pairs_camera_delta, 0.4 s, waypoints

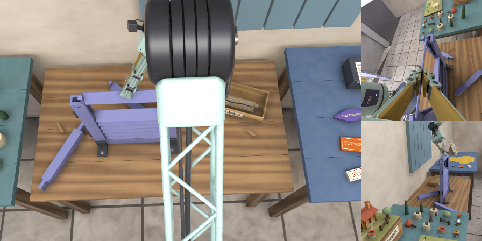R -162 -93 1094, -48 70 53, -3 -62 79, 5. Camera 1428, 0 -37 -93

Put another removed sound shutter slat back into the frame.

position x=+0 y=+1 z=+31 rotation rx=-14.8 ry=+0.4 rz=+0.2 grip=-5
